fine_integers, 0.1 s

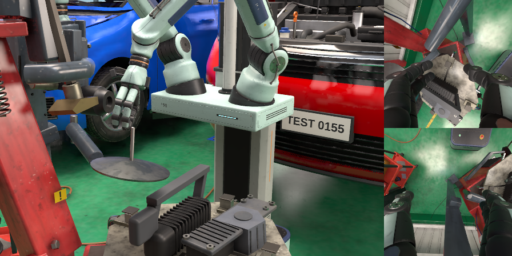R 617 -252 1103, 0 0 -100, 0 100 0, 152, tips 0 -92 177, 15 90 178, -15 90 178. L 627 45 964, 38 1 -92, -81 -49 -34, 69, tips 0 47 177, 15 -44 178, -15 -44 178. Camera 1552 1005 1337, -76 -58 -28, -60 80 0
61714,-25178,110297,18,31411,1,15230,0,-9175,17672,1517,9012,17824,-1517,9012,17823,62680,4451,96432,-24995,14631,-4871,6894,0,4735,17695,1517,-4409,17813,-1517,-4408,17813

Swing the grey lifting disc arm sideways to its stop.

61707,-25188,110306,18,31414,7,15230,0,-9174,17672,1517,9012,17824,-1517,9011,17824,64255,2686,95543,-23334,16513,-5534,6909,0,4635,17696,1517,-4432,17835,-1517,-4431,17835
